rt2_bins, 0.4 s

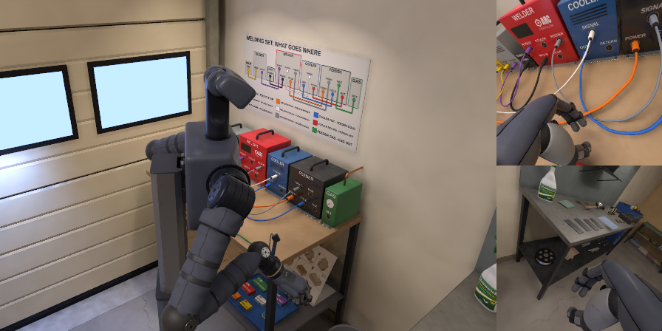R 289 -200 984, 16 10 -98, 86 -50 9, 23, tips 15 28 124, 24 66 126, 6 66 125, -10 41 66, -22 39 60. L 170 564 916, 15 -17 -97, -40 -91 10, 23, tips 15 -28 124, 24 -66 125, 6 -65 125, -9 -40 66, -21 -39 60. Base. Camera -27 -1143 1938, 13 89 -44, 99 -14 3

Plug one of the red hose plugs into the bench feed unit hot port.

0 128 128 128 128 128 128 194 128 128 128 128 128 128 128 128 128 128 128 128 128 128 128 101 137 123 136 120 72 194 128 128 128 128 128 128 128 128 128 128 128 128 128 128 128 128 128 128
